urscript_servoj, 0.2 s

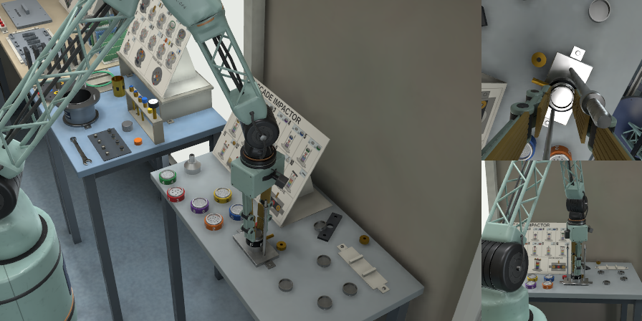R joints 21 36 122 0 23 -126, 626 -228 928, 0 0 -100, -97 -26 0, 37. Torso joints 152. Camera 6 -1200 2047, 40 68 -61, 86 -51 0
servoj([0.3649, 0.6208, 2.1218, 0.0001, 0.4024, -2.1999])
rq_move(202)
set_torso([0.152])

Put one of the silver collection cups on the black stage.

servoj([0.3645, 0.6232, 2.1226, 0.0000, 0.3987, -2.1994])
rq_move(207)
